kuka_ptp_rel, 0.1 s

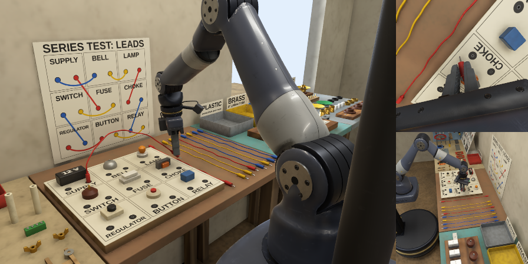R joints 11 49 71 -3 63 -68, 569 -110 75, -7 -4 -100, -85 53 4, 10. Torso joints 476. Base. Camera -123 463 467, 67 -65 -34, -70 -72 0

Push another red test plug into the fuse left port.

PTP_REL {A1 0.68, A2 -2.68, A3 5.51, A4 10.93, A5 -4.39, A6 -7.68}
GRIP(0.0)
